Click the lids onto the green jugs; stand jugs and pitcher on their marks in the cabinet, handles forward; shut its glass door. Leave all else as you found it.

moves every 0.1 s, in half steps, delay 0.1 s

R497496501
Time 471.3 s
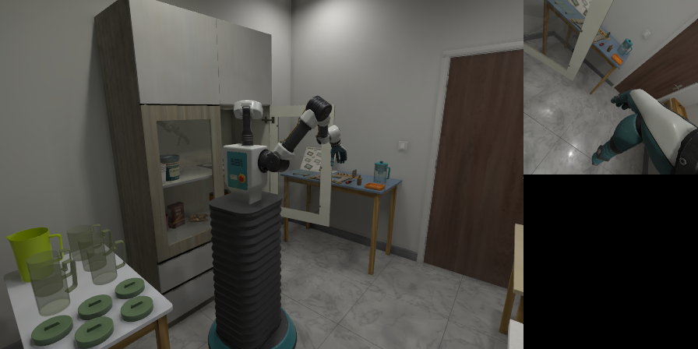C513 R617583668500600500560500580096t515488623i521606624m504606625r487607622l472604602e569500582

Rm500498500
Ri498500500m500481499r500489501l500498501
Ri496500500m500456485r500458494l502476507
Ri495500500m502445462r502437467l506446496
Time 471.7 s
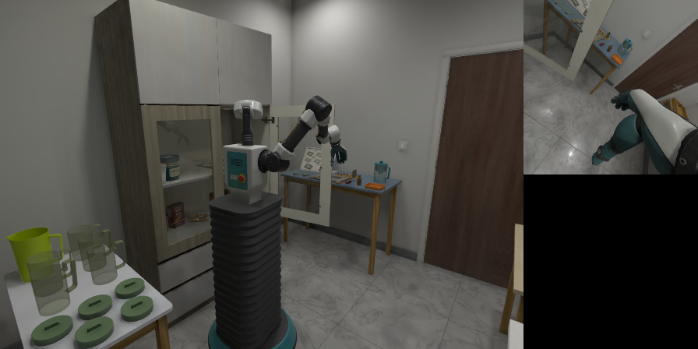C513 R617583668500600500560500580096t515488623i520606624m504593625r487599622l472602603e569500583

Rm502460457r503450448l507440468
Ri498500500m502483470l505463455
Rr501497480l501490465
Rm500499494l500500486
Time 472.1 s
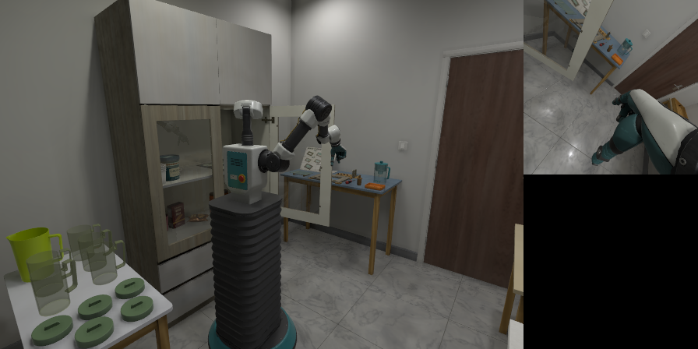C513 R617583668500600500560500580071t515488623i516605624m506544580r490539572l479538570e569500583

Rm500500495r500501495l500501494
hold
R499494504500496496500
R500486506501490492500
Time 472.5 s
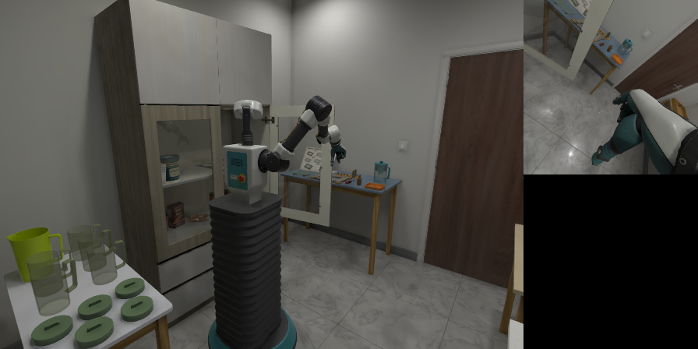C513 R617583668500600500560500580072t515488623i515606624m506543574r490540567l478539560e569500583

R501478509501482486500
R504470512504474480500
R504464517502468473500
R505456519502460467500
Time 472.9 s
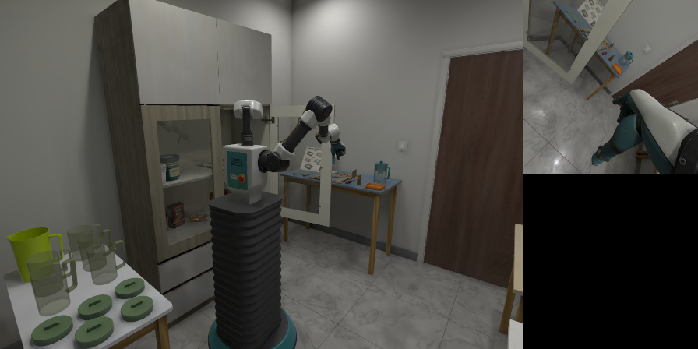C513 R619579670511599502547493588072t515488623i515606624m506543574r490540566l479539560e569500581

R505448521503454460500
R503438525503450454500
R499432525503446448500
R494426526502442441500
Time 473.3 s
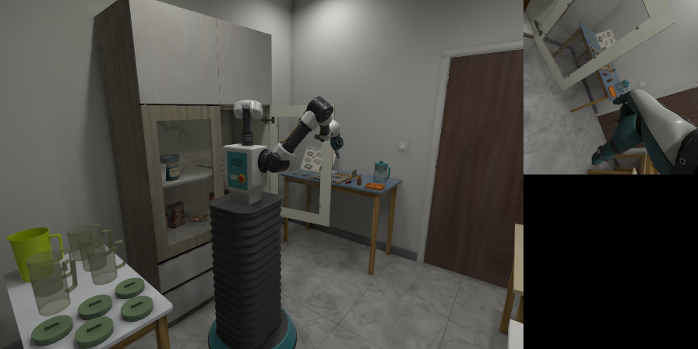C513 R621567675538592512512483598072t515488623i515606624m506543574r490540566l479539560e569501576

R490420524500440434500
R484414524501438425500
R476412523501436421500
R469412520501436415500
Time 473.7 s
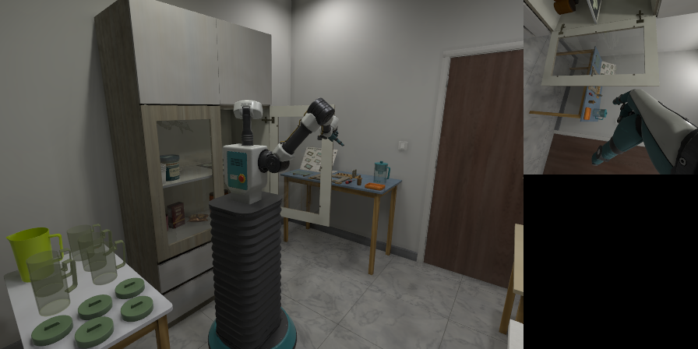C513 R620550680568564536461489592072t515488623i515606624m506543574r490540566l479539560e569503569

R459410516502436408500
R450414513501438404500
R441418509501440399500
R432428503502442397500
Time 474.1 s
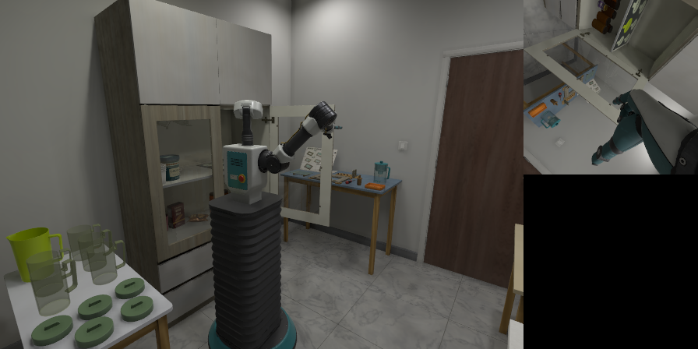C513 R612530684571516569430528566072t515488623i515606624m506543574r490540566l479539560e569507561

R426436497501444393500
R424446492501446393500
R422458486503448394500
R423470483502450396500
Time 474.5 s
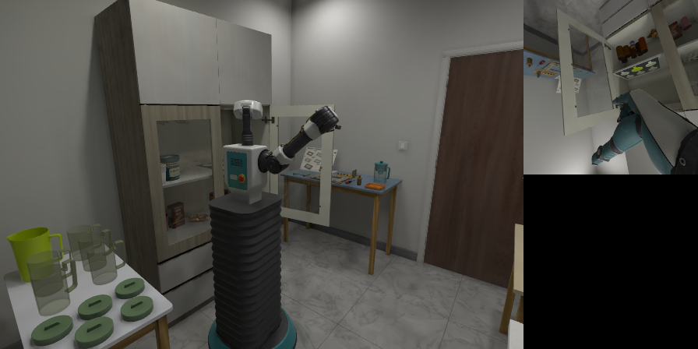C513 R596516683533473590450576541072t515488623i515606624m506543574r490540566l479539560e570512554

R427484478502454397500
R432496475501458399500
R439506474501460406500
R448514473498462411500
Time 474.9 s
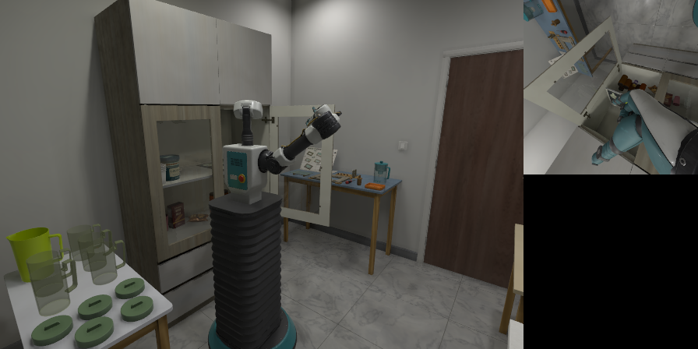C513 R579514677479467592503594534072t515488623i515606624m506543574r490540566l479539560e571518549

R459522473499466416500
R467526474498468422500
R475528477498472428500
R480528479497476437500
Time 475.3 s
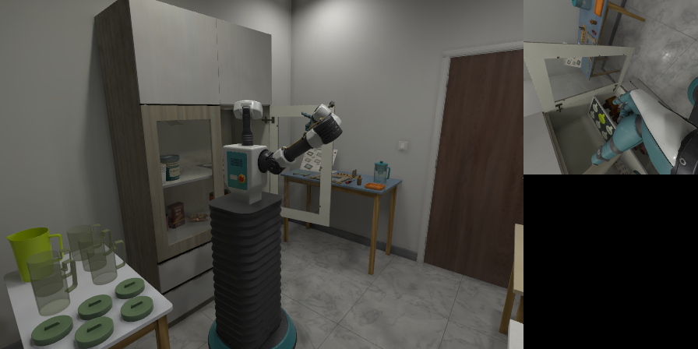C513 R570520671444492583547579539072t515488623i515606624m506543574r490540566l479539560e572523545

R486526482496478445500
R493524484496482451500
R496518488496486460500
R497514490497488469500
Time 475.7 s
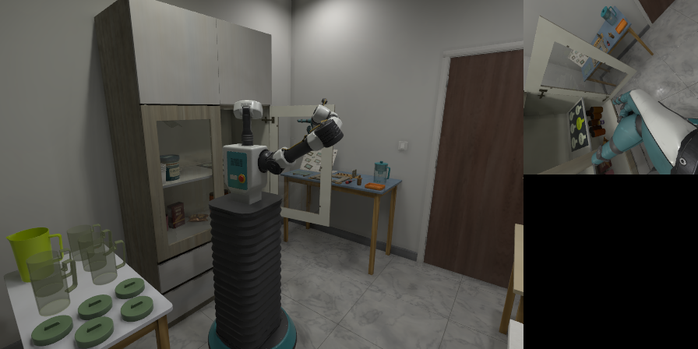C513 R567527666435517574567558546072t515488623i515606624m506543574r490540566l479539560e572526543

R498510495496492477500
R500506500497496486500
R499502502
hold
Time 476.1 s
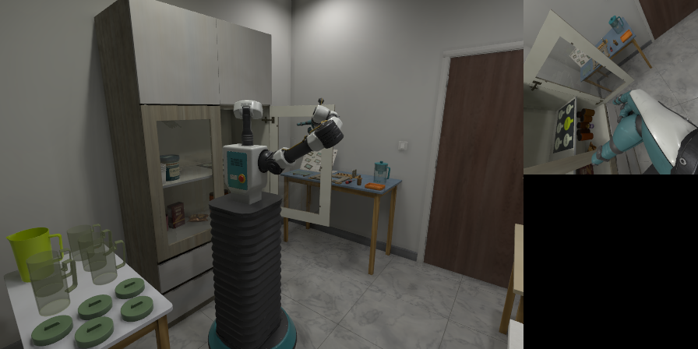C513 R568529664434528570573548549072t515488623i515606624m506543574r490540566l479539560e572527542

hold
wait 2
R496496505
R495494507
hold
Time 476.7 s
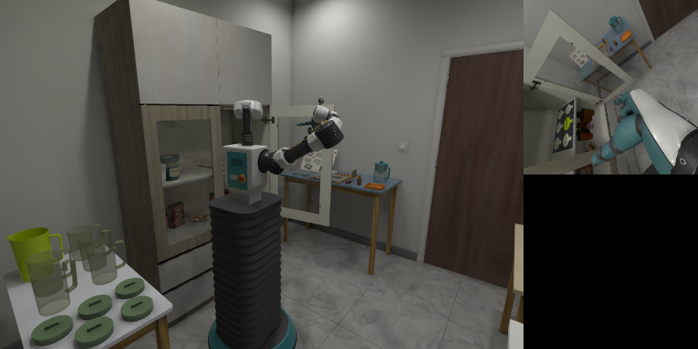C513 R567530664434528570573549549072t515488623i515606624m506543574r490540566l479539560e572527542

R498496506
hold
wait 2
R498496506502500501500
R500494506503500503500
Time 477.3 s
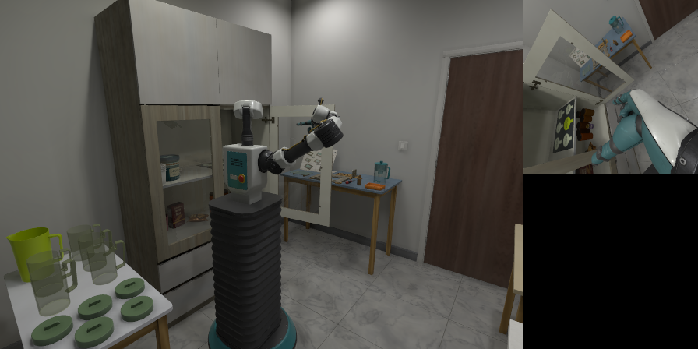C513 R567529664434528570573549549072t515488623i515606624m506543574r490540566l479539560e572526543

R503492508504500506500
R505488509505500509500
R507486509509500510500
R511484511512500513500
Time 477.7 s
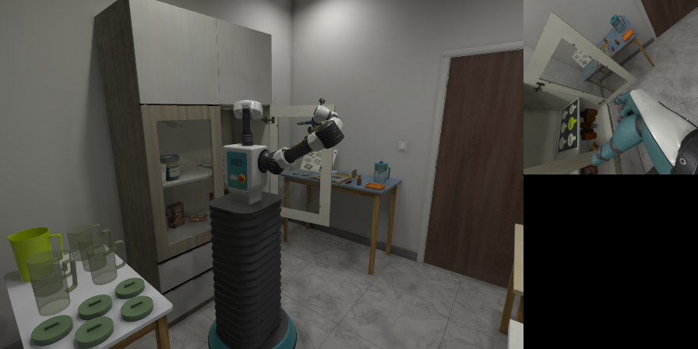C513 R568528665433523571571550550072t515488623i515606624m506543574r490540566l479539560e573527543

R515482510513502516500
R519478512514502518500
R523476511517502522500
R527476513518504524500
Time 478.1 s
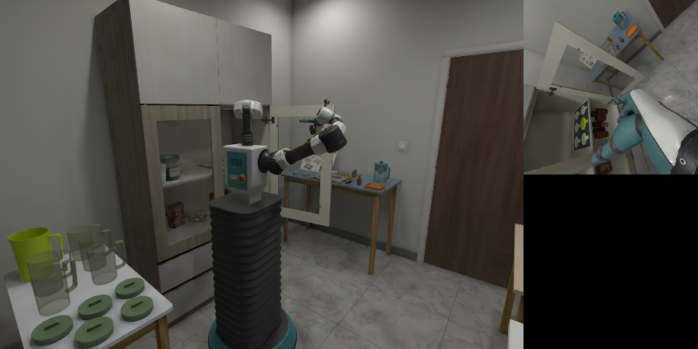C513 R571524667432509573566552554072t515488623i515606624m506543574r490540566l479539560e577533543

R532476511519504527500
R539476511521504530500
R548478510522506532500
R555480509522506537500
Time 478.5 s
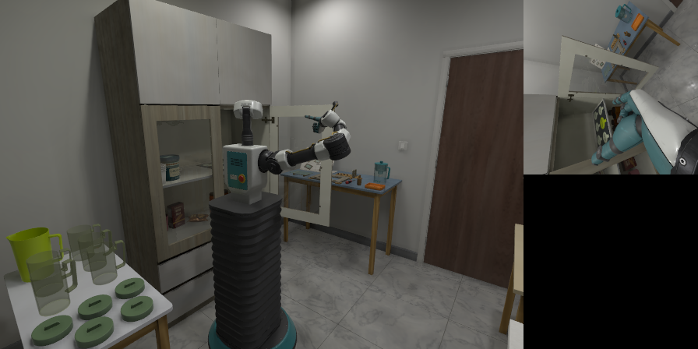C513 R578519668434486574556556561072t515488623i515606624m506543574r490540566l479539560e583542545

R560482506523508539500
R569488506524508542500
R578494505525510544500
R585502501524512548500
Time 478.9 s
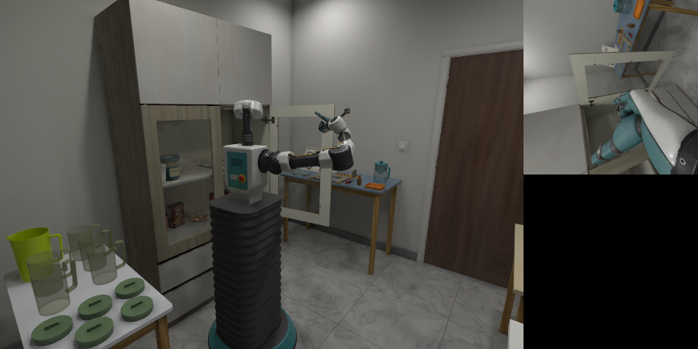C513 R592515669446457573544559568072t515488623i515606624m506543574r490540566l479539560e589555548

R592514500525512551500
R598526498524512553500
R604540498523514556500
R607554497520516557500
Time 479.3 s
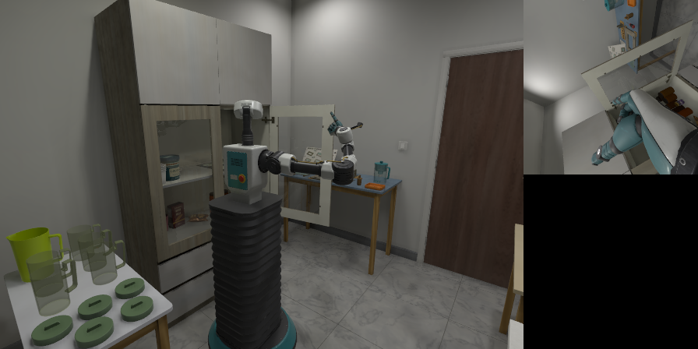C513 R612517667473430566528559575072t515488623i515606624m506543574r490540566l479539560e592573552

R608572498521516562500
R607588495520516564500
R605610496519516566500
R598628496517516567500
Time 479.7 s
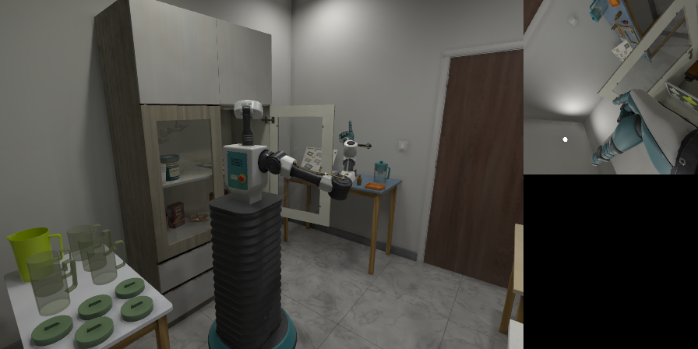C513 R637531665514417554511556582072t515488623i515606624m506543574r490540566l479539560e591593558

R589640497516516573500
R578638498522516580500
R564622502530514587500e467580551
R546598508538512590500
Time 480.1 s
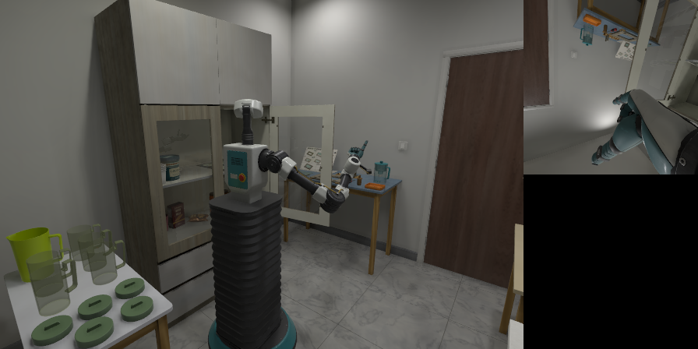C513 R658560663560430539494545589072t515488623i515606624m506543574r490540566l479539560e584611566

R531560510544510584500
R519528512547510577500
R511522515548510570500
R503516519551508567500
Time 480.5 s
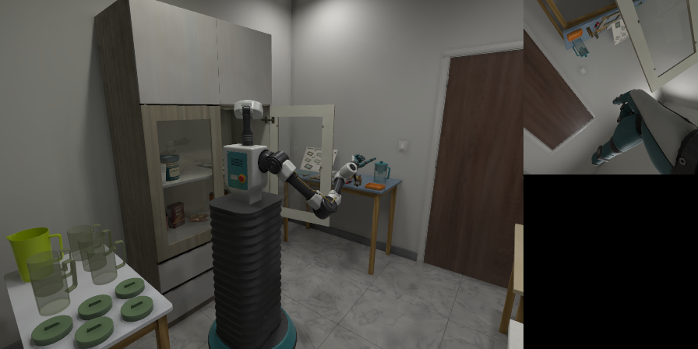C513 R667577664593469518484509598072t515488623i515606624m506543574r490540566l479539560e580623578

R498514521552508565500
R493510523554508564500
R487508527555510562500
R481506531555510562500
